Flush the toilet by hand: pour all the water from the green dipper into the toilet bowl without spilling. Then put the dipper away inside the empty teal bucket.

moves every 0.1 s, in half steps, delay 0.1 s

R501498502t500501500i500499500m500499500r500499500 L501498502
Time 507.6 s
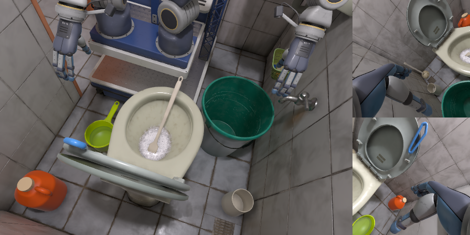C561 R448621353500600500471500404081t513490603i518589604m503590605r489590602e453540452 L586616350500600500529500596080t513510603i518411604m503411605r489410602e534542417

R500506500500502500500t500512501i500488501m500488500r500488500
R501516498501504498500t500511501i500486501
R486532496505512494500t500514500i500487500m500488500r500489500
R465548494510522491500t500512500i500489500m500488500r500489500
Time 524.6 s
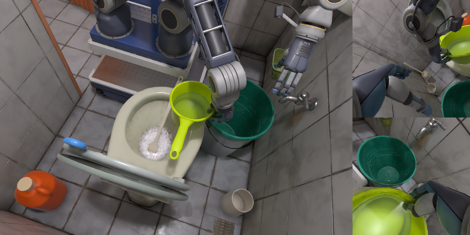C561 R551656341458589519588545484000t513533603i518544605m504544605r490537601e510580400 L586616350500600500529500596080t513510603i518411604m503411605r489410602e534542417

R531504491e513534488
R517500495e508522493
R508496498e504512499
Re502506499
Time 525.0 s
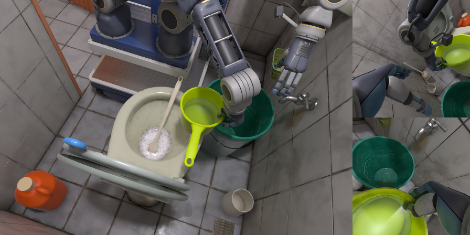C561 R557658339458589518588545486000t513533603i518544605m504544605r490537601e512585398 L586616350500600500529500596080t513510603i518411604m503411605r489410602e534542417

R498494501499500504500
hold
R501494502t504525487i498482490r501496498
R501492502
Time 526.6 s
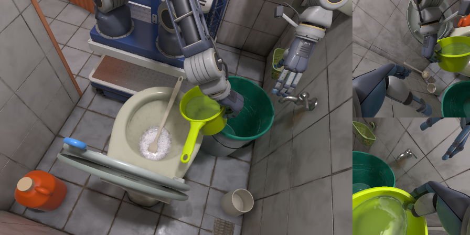C561 R555644338509600502598492480000t514533603i518543605m504543605r490537601e488561403 L586616350500600500529500596080t513510603i518411604m503411605r489410602e534542417

R479476506489500462500e444478494
R477480507489502462500
R477480507487502462500
R475482507486500460500
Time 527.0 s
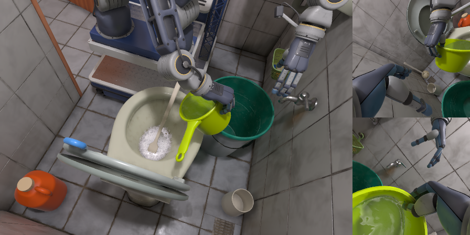C561 R552640339535594495592465481000t514532603i518543604m504542605r490536600e480558401 L586616350500600500529500596080t513510603i518411604m503411605r489410602e534542417

R475486507488500460500
R477488507488500460500
R477488507486500460500t503527486i499485492m500494496
R475488507486502460500
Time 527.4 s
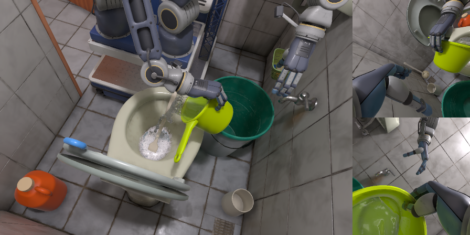C561 R547637340564576485574435487000t514532604i518542604m504540603r490535600e472560396 L586616350500600500529500596080t513510603i518411604m503411605r489410602e534542417

R475490507486502460500
R476492509488500460500
R473492508488500460500m501496498
R472492510486500458500
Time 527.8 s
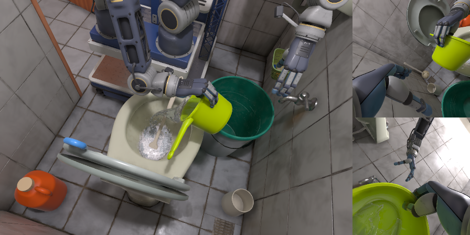C561 R543634341583551477551414493000t514533603i516542604m503540603r490535600e469566388 L586616350500600500529500596080t513510603i518411604m503411605r489410602e534542417

R472492510486500458500
R470492511486500458500
R466492512486500458500e479558450
R461492516486500458500t502525487i500483490e460562447
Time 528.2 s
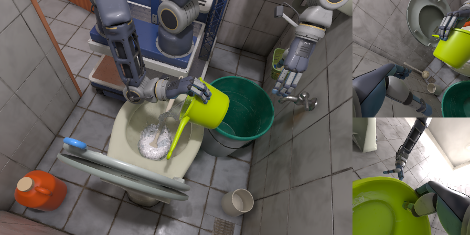C561 R538633343593525473527404502000t514533603i516543604m504540603r490535600e467573380 L586616350500600500529500596080t513510603i518411604m503411605r489410602e534542417

R456492515486500460500e444564450
R453492516487500462500e443562456
R453492518488500466500e450558465
R461494516490500472500e452554472
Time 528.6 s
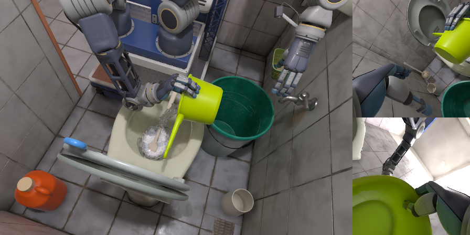C561 R527630346595491472494401513000t514534603i517543604m504541603r490536600e454587369 L586616350500600500529500596080t513510603i518411604m503411605r489410602e534542417

R470496511493500477500e451552477
R479498508495500485500e462542484
R489498505495500491500e476528490
R495498504496498495500
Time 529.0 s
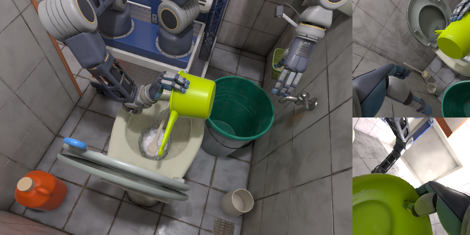C561 R522629348593475472480404518000t514534603i517544604m504541604r490536600e446595365 L586616350500600500529500596080t513510603i518411604m503411605r489410602e534542417

Rt501524488i499482491r501498499
hold
hold
R501498502499500498500
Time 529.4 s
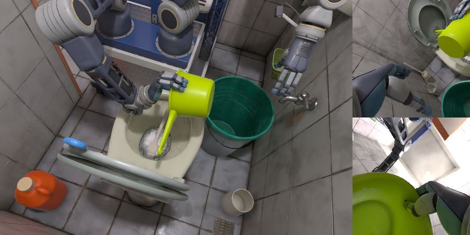C561 R521629348593474473478404519000t514535603i517544605m504541604r491535600e445596365 L586616350500600500529500596080t513510603i518411604m503411605r489410602e534542417

hold
R502498501498500501500t501522488i499481489m500496498 L500496500t500490501i500510501m500511500r500511500
R507498502495502506500e496498501 L501488498t500489501i500512501m500512500r500512500
R516498506490502509500e492496502 L504478493t500487501i500513500m500512500r500511500
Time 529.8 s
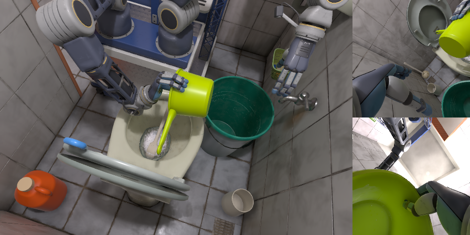C561 R522629348593474473478404520000t514535603i517544605m504541604r491535600e445596365 L586616350500600500529500596076t513505604i518417606m503416605r489416602e534542417

R526498511486502517500e491492505 L506464486500498500500t500489500i500510500m500511500r500511500
R537498512480504523500e490486507 L506454477502494501500i500503500m500503500r500506500
R542500515475506528500e486484508 L503448474504488501500t500498500i500503500m500503500r500503500
R546502516473506529500t500522489i499481490r500497498e493478510 L498450473506484500500t500494500i500504500m500502500r500502500
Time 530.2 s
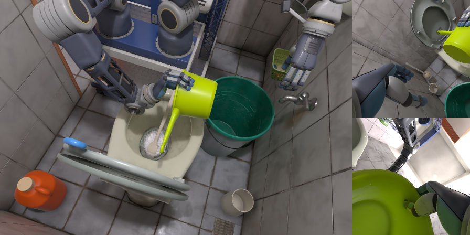C561 R528630350595483473492405531000t514535603i517544605m504541604r491535600e443594367 L587608346499600502526499597053t513493605i518428605m503427605r490427602e534542416

R546504516472504531500e513466515 L494454473508482500500t501482498i500511499m500507499
R546506516472504531500 L488460474509478502500t500497500i500502500m500501500r500502500
R544508516472504531500 L484466473511474503500t500504500i500498500m500501500
R542510515472506531500m500497499r501499499 L478470475513472502500
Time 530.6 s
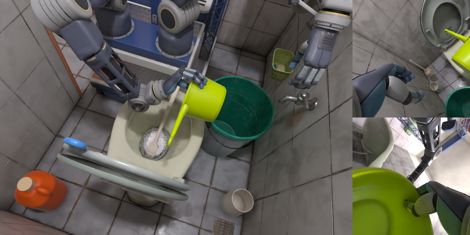C561 R538632353596499472514414550000t514535603i517544605m504541604r490534599e447586370 L585599340498600508511492599039t513484604i518434605m503430605r490429602e532542415

R542510515472506531500 L477474478513472500500
R542512515471506529500i499480489r501498499 L473478479513470500500
R539516512471506529500 L471484479513468502500
R536516510474506531500 L470488482513466502500
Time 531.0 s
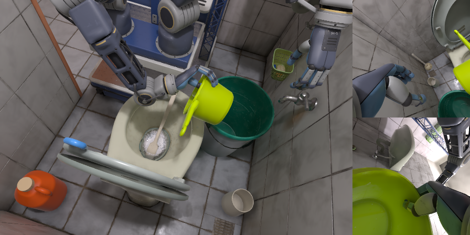C561 R547635356593514466534432565000t514535603i517544605m504541604r491535599e454577375 L580594335494598517490482598048t513491605i518431605m503430605r490429602e530542414

R536518510474504531500 L468492484515466502500
R534520509472504531500 L467496487515468502500
R531520507471506529500 L468500489513470502500
R529522508471506529500 L470502490513470502500
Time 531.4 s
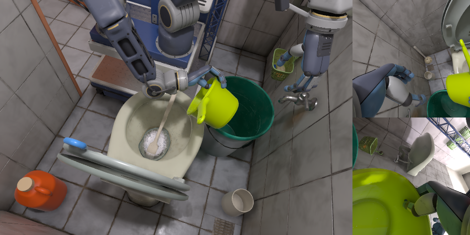C561 R554640357587527459549456575000t514535603i518544605m504541604r491535600e462571381 L573593332488596526467472590048t513491605i518431605m503430605r490429602e528542412

R529524506472506531500 L470506490513472502500
R526526505472506531500 L471510492511474503500
R524526503472506531500 L474512495509476502500
R521528502474506531500 L477512499509480502500
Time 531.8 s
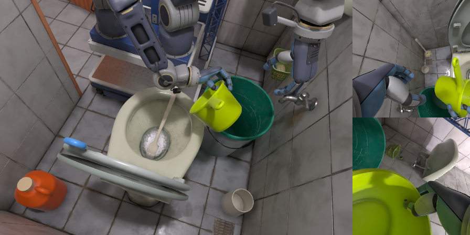C561 R559645357579535450558480579000t514535603i518544605m504541604r491535600e467567386 L567594330482593530452464580048t513491605i518431605m503430605r490429602e528543409

R519528501473506529500t499522489m500498499r500497497 L480514502507484502500
R514526498474504526500 L485514505504490501500
R510522499480504523500 L489512505502494501500
R508516500484504517500 L493508504
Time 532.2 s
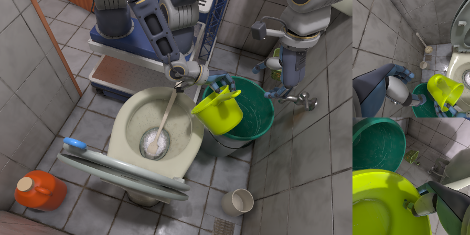C561 R563652357568540439562511577000t514535603i518544605m504541604r490534598e475564391 L563598330477591533443460572048t513491605i518431605m503430605r490429602e527543409

R504510501489502512500r501499500 L497506503500498500500
R502504499493500506500 L499502502
hold
Rr501497498
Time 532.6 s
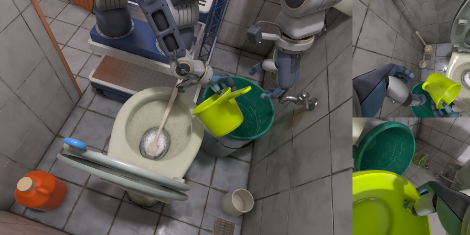C561 R564655356565541435562521575000t514535603i518544605m504541604r491534599e477564393 L562600330476591533442459571048t513491605i518431605m503430605r490429602e526543409

hold
hold
R501498502t498522489r500499498
hold
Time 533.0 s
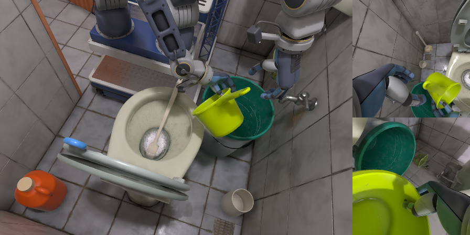C561 R564655356565541435562521575000t514534603i518544605m504541604r492534599e477564393 L562600330476591533442459571048t513491605i518431605m503430605r490429602e526543409

L499496502
Rr499500499
hold
hold
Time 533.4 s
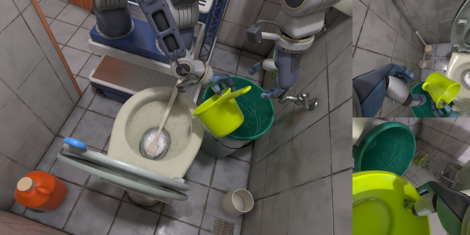C561 R564655356565541435562521575000t514535603i518544605m504541604r491535598e477564393 L562599331476591533442459571048t513491605i518431605m503430605r490429602e526542409

hold
Lt500499500i500501500m500501500r500501500
L498500501t500495500i500505500m500505500r500505500
L496504499502498499500
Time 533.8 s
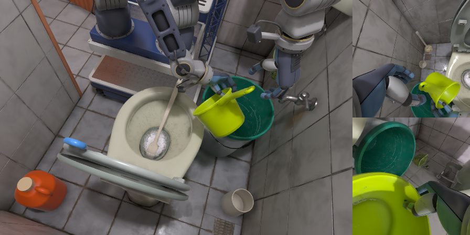C561 R564655356565541435562521575000t514535603i518544605m504541604r490536598e477564393 L562599330476591533442459571047t513491605i518431605m503431605r490430602e526543409

L494514502503496497500t500495500i500505500m500505500r500505500
L491526505505492494500t500496500i500505500m500505500r500505500
L487540512505492494500t500496500i500505500m500505500r500505500
L484550517503494497500t500496500i500505500m500505500r500505500
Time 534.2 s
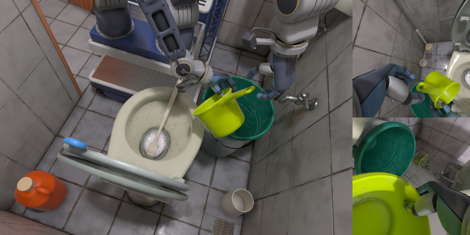C561 R564655356565541435562521575000t514535603i518544605m504541604r490536598e477564393 L560604331477591534438459567034t513485605i518438605m504437605r490436602e525542409

L485550521t500496500i500505500m500505500r500505500
L487544519t500496500i500505500m500505500r500505500
L493526512t500495500i500505500m500505500r500505500
Lt500495500i500505500m500505500r500505500
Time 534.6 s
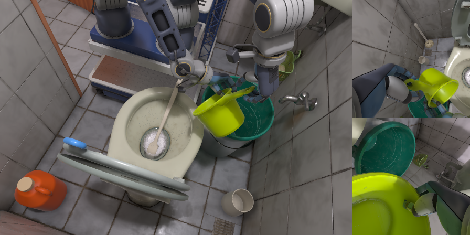C561 R564655356565541435562521575000t514535603i518544605m504541604r490536598e477564393 L558614334477591535437459566024t513480605i518444605m504444605r490443602e524542410

Lt500495500i500505500m500505500r500505500
Lt500495500i500505500m500505500r500505500
Lt499495500i500505500m500505500r500506500
Lt499495500i500505500m500505500r500506500
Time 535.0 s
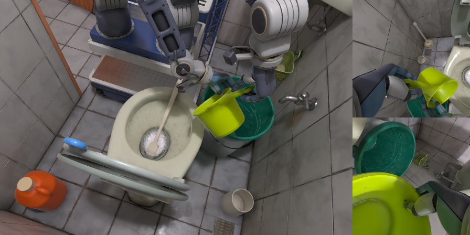C561 R564655356565541435562521575000t514535603i518544605m504541604r490536598e477564393 L558614335477591535437459566012t513474605i518450605m504449605r490449602e524542410

Lt500495500i500506500m500505500r500506500
Lt500499500i500506500m500501500r500506500
Lt501492497i500504498m500502498r500505500
Lt502478492i499510495m500506497
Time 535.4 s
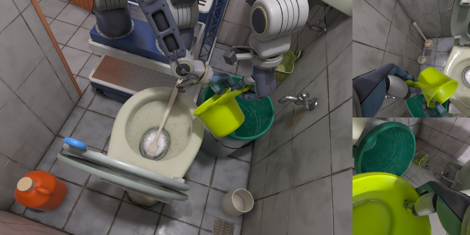C561 R564655356565541435562521575000t514535603i518544605m504541604r490536598e477564393 L558614335477591535437459566007t512473605i518454606m503452606r490456603e524542410

Lt504468484i499515491m500509495
Lt504468483i499518490m501510495
Lt505468483i500520490m501511494r500501500
Lt505470484m501511495
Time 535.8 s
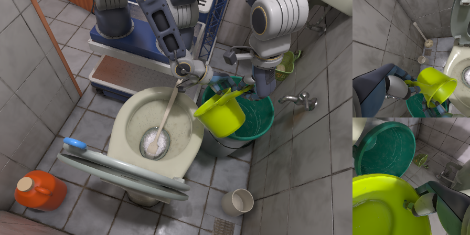C561 R564655356565541435562521575000t514534603i518544605m504541604r490535598e477564393 L558614335477591535437459566004t512469604i515453605m504452605r490458603e524542410

Lt504470484
Rt497521489i498479488m500499499r500500501
hold
hold
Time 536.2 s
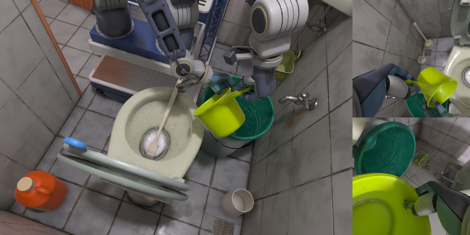C561 R564655356565541435562521575000t513534603i518544605m504542604r490536598e477564393 L558614335477591535437459566004t513469604i517453605m503452605r489459603e524542411

Rm500498500r501498499
hold
hold
hold
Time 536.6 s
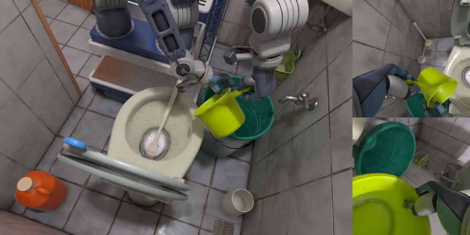C561 R564655356565541435562521575000t513534603i518544605m503542605r491536599e477564393 L558614335477591535437459566004t513469604i517453605m503452605r489459603e524542411

hold
hold
hold
hold
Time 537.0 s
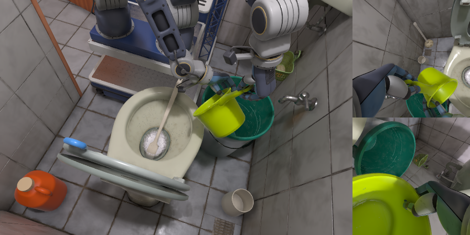C561 R564655356565541435562521575000t513534603i518544605m503541605r491536599e477564393 L558614335477591535437459566004t513469604i517453605m503452605r489459603e524542411

hold
hold
hold
hold
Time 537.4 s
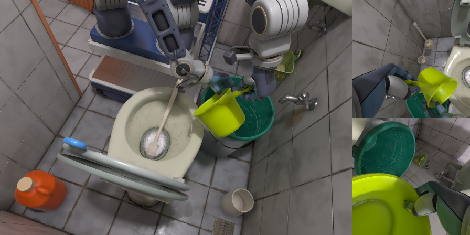C561 R564655356565541435562521575000t513534603i518544605m503541605r491536599e477564393 L558614335477591535437459566004t513469604i517453605m503452605r489459603e524542411

hold
hold
hold
hold
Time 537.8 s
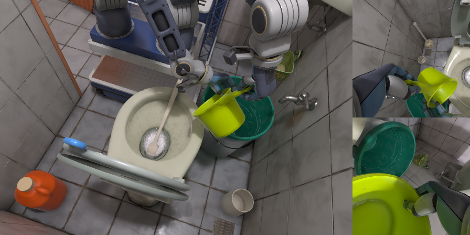C561 R564655356565541435562521575000t513534603i518544605m503541605r491536599e477564393 L558614335477591535437459566004t513469604i517453605m503452605r489459603e524542411

hold
Rr500499500
hold
hold
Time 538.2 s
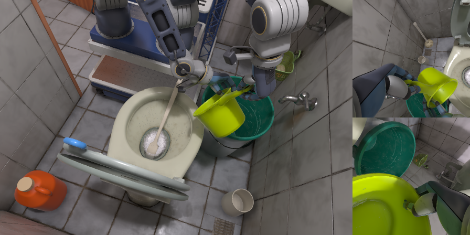C561 R564655356565541435562521575000t513534603i518544605m503541605r491536599e477564393 L558614335477591535437459566004t513469604i517453605m503452605r489459603e524542411

hold
hold
Lt502470484m501512494
hold
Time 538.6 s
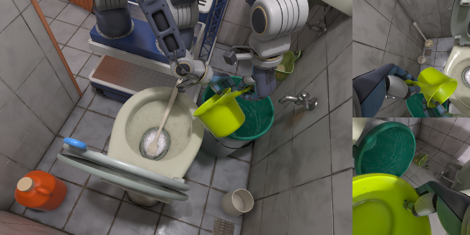C561 R564655356565541435562521575000t513534603i518544605m503542605r491536599e477564393 L558614335477591535437459566004t513469604i517453605m503452605r489459603e524542411

Rt498516493i498484492m500499499r500499499
Rt499506498i499494498m500499500
Rt500499500i500501500m500501500r500501500
Rt499497500i499503500m500504500r500504501
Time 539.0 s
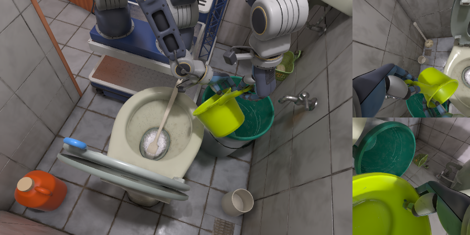C561 R564655356565541435562521575000t514533603i518545605m503542605r491536599e477564393 L558614335477591535437459566004t512469604i517453605m504452605r489459603e524542410

Rt499495500i500505500m500506500r500505501
Rt499484500i500516500m500513500r500518503
Rt499485501i500513500r499516502
Rt499490501m500512500r499517502
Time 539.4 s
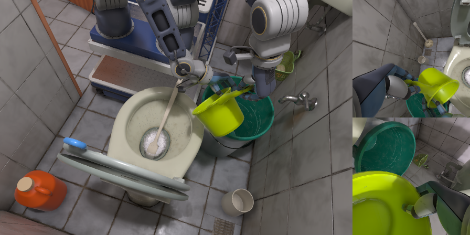C561 R564655356565541435562521575010t513527604i518551605m503548605r491543600e477564393 L558614335477591535437459566004t512469604i517453605m504452605r489459603e524542410

Rt500498501i500502500
Rr500506500
Rt500501500
Rr500501500
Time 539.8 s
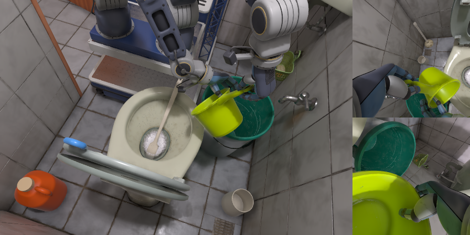C561 R564655356565541435562521575029t513518605i518560605m503560605r490560602e477564393 L558614335477591535437459566004t512469604i517453605m504452605r489459603e524542410

R499498502
R492494509
R484488517 Lt503470485r500502499
R469480530
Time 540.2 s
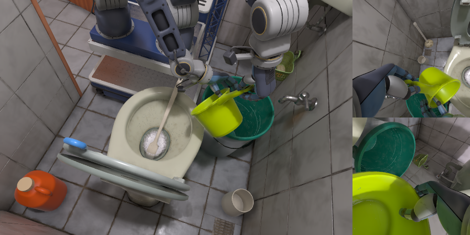C561 R564654357565541435562521575029t513519605i518560605m503560605r490560602e477563393 L558614335477591535437459566004t512469604i517453605m504452605r489459603e524542410

R456474542
R447474547
R444478544502500499500
R444490529 L502504501
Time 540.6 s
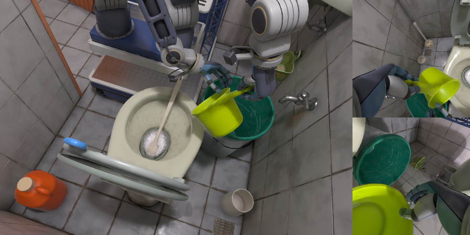C561 R554649366565541435562521575029t513519605i518560605m503560605r490560602e470554403 L558614335477591535437459566004t512469604i517453605m504452605r489459602e524542410

R451504512504498501500 L507510504
R468512499 L517518509502504499500
R485514492 L528526517502508501500
R496508493 L543530527503514503500
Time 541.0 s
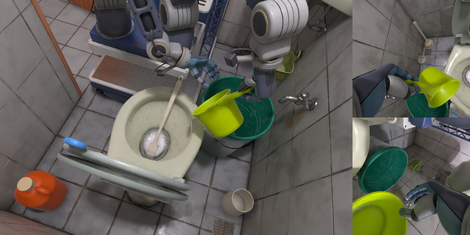C561 R545651368565542437562519576029t513519605i518560605m503560605r490560602e467554402 L560618336478591536438458567004t512469604i517453605m504452605r489460602e526542409

L555532538503520503500
L562536548505526503500
L562540555507530502500
L558550554507532504500
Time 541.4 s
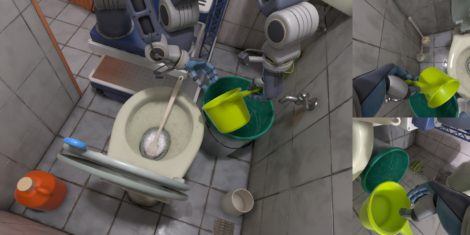C561 R545651367565542437562519576029t513519605i518560605m503560605r490560602e467554402 L572625344482589542451454574004t512469604i517453605m504452605r489460602e530543409

L551558547510532505500
L540562538510528505500
L529560529507524504500
L518544520507516502500
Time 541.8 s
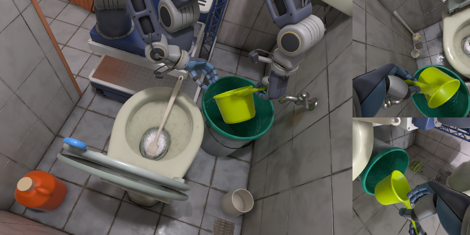C561 R545651367565542437562519576029t513519605i518560605m503560605r490560602e467554402 L582638354489585551469448580004t512469604i517453605m504452605r489460602e537546404

L510526512504508501500
L504512505502504501500
L501502502
hold
